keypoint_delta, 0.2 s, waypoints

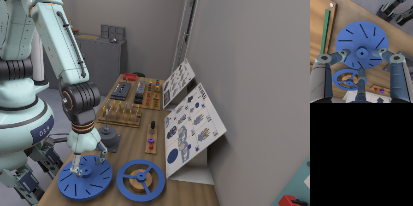R -163 477 403, 0 100 0, 12 0 99, 60, tips 0 -38 146, 33 19 146, -33 19 146. Base. Camera 569, 7 47 88, 99 -14 0

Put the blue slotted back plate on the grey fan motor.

R500502500501501505500501496t500502500i498499500m502499500
